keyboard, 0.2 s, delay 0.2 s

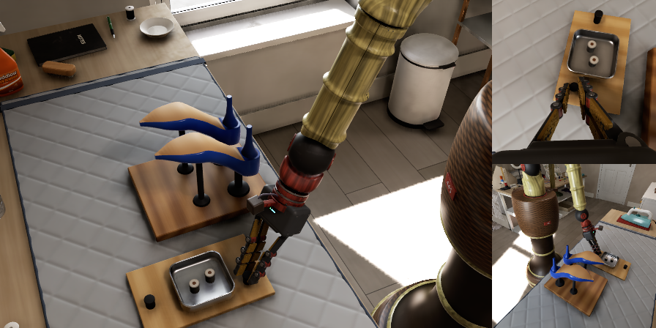R 14 947 670, -38 88 -30, -61 0 79, 18. Camera 988, 0 70 72, 100 -1 0

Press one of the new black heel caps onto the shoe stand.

> r18 w1 x18
